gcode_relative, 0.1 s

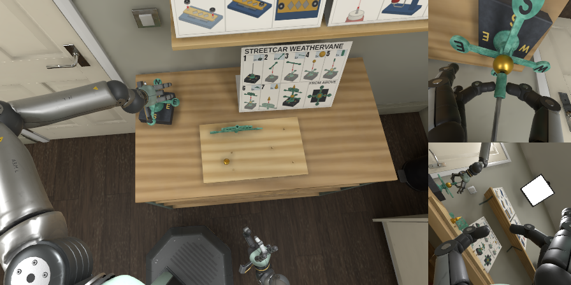R 389 -56 949, 36 70 62, -7 -65 76, 32, tips 0 -26 129, 23 102 129, 0 24 131, -23 103 129. L 537 589 1016, 43 35 -83, -72 69 -8, 15, tips 0 19 129, 23 -78 145, 0 -14 131, -23 -78 145. Base. Camera 335 71 1960, 21 19 -96, 66 -75 -1

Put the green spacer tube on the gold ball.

T1 G91 G1 X0.0 Y0.0 Z0.0 A0.0 B0.0 C0.0 S32.4
T2 G91 G1 X-8.5 Y-9.5 Z11.9 A-0.1 B0.0 C-1.0 S28.3
T2 M100 (thumb) 0.0 4.7 -0.3
T2 M100 (index) 0.0 -11.2 -6.1
T2 M100 (middle) 0.0 -6.6 0.0
T2 M100 (ring) 0.0 -11.1 -7.0
